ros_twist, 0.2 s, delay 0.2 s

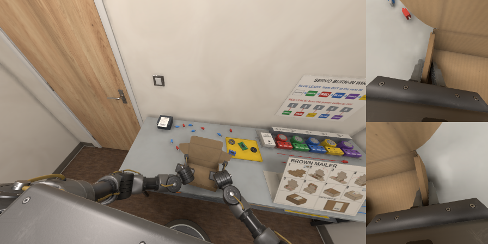R 476 -113 827, 42 -1 -91, -1 -100 1, 8. L 480 105 826, 54 17 -83, 0 -98 -20, 22. Base. Camera 123 20 1642, 68 18 -71, 26 -97 0

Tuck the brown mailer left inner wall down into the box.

right_twist: {linear: {x: 0.000, y: 0.000, z: 0.000}, angular: {x: 0.00, y: 0.00, z: 0.00}}
right_gripper: {position: 0.000}
left_twist: {linear: {x: -0.001, y: -0.002, z: 0.027}, angular: {x: 0.00, y: 0.00, z: 0.00}}
left_gripper: {position: 0.020}
cmd_vel: {linear: {x: 0.000, y: 0.000}, angular: {z: 0.00}}
